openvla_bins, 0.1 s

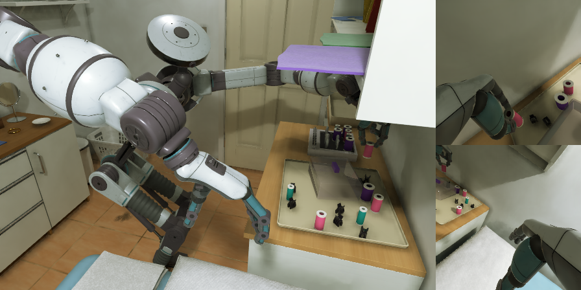R 12 159 592, 0 89 46, 98 9 -18, 119, tips 21 -14 152, 30 130 154, 6 130 155. L 610 -10 1181, 0 90 44, -92 -17 35, 14, tips 21 -33 153, 23 -78 155, 9 -56 78. Base. Camera 701, 0 -89 -45

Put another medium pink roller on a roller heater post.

128 128 128 128 128 128 255 128 128 128 128 128 128 128 128 128 127 119 143 129 118 121 0 128 128 128 128 128 128 128 128 128 128 128 128
